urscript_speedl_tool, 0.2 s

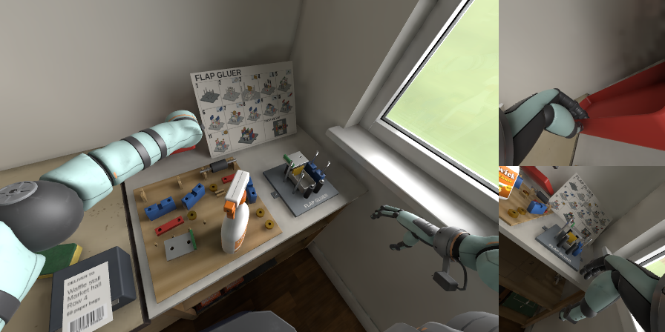R 389 440 187, -5 98 17, -28 -18 94, 64, tips 13 1 105, 18 78 105, 4 77 105. L -250 451 435, -21 97 10, 88 24 -42, 0, tips 0 -42 100, 17 -37 102, 5 -48 107. Base. Head -22 36. Camera 1259, 7 76 65, 100 -9 0

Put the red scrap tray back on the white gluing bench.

speedl(in_tool([0.000, 0.000, 0.000, 0.00, 0.00, 0.00]), a=5) # right
rq_move(52) # right
set_thumb([0.000, 0.000, 0.000]) # right
set_index([0.000, 0.000, 0.000]) # right
set_middle([0.000, 0.000, 0.000]) # right
speedl(in_tool([0.001, 0.017, 0.057, -0.01, -0.01, -0.03]), a=5) # left
rq_move(255) # left
set_thumb([0.000, 0.000, 0.000]) # left
set_index([0.000, 0.000, 0.000]) # left
set_middle([0.000, 0.000, 0.000]) # left
set_base([0.000, 0.000, 0.00])
set_head([0.00, 0.00])
